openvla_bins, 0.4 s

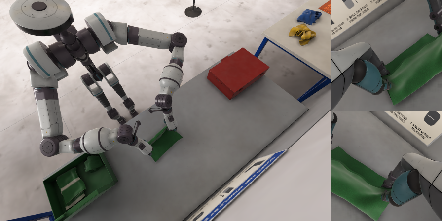R -121 258 1074, 3 31 95, 75 63 -23, 0, tips 21 45 154, 31 64 156, 7 64 155. L 26 124 1142, -4 38 93, -56 -78 29, 0, tips 19 -48 153, 30 -62 155, 6 -61 154. Base. Camera 1988, -7 -42 -90

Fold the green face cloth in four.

140 145 133 140 115 130 0 128 128 128 128 128 128 128 128 128 136 141 131 143 118 129 0 128 128 128 128 128 128 128 128 128 128 128 128
